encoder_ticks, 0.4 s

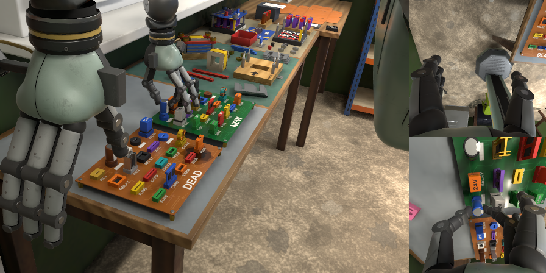R joints 100 37 -120 88 -68 12 -38, 558 -262 53, -7 1 -100, -100 3 7, 16, tips 0 -18 144, 23 78 145, 0 16 146, -23 77 145. L joints 135 55 -126 133 -76 19 -107, 399 269 216, 0 0 -100, 0 -100 0, 126, tips 0 76 145, 23 -74 147, 0 -74 147, -23 -74 147. Torso joints 660. Base. Camera 179 535 471, 27 -82 -51, -93 -36 8
3184,2467,682,3046,1272,2184,1614,16,0,-18,144,23,78,145,0,16,146,-23,77,145,3581,2672,620,3562,1189,2270,829,126,0,76,145,23,-74,147,0,-74,147,-23,-74,147,660,0,0,2048

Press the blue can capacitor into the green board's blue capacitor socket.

3169,2461,679,3033,1283,2179,1610,0,0,3,135,23,77,145,0,-14,130,-23,78,145,3580,2670,620,3559,1189,2270,828,126,0,76,145,23,-74,147,0,-74,147,-23,-74,147,660,0,0,2048
